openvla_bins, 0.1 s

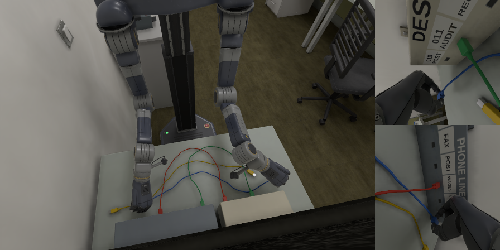R -200 327 705, -52 70 50, 49 72 -49, 3, tips 15 34 124, 16 60 125, 7 45 64, -10 42 57, -22 42 52. L 375 205 734, 59 8 80, -55 -69 48, 2, tips 15 -34 124, 17 -59 125, 7 -45 63, -10 -42 56, -22 -42 51. Base. Camera 812, -6 -53 -84

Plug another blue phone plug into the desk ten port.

131 123 125 127 123 120 0 128 128 128 128 128 128 128 128 128 128 128 128 128 128 128 126 126 124 128 136 140 1 128 128 128 128 128 128 128 128 128 128 128 128 128 128 128 128 128 128
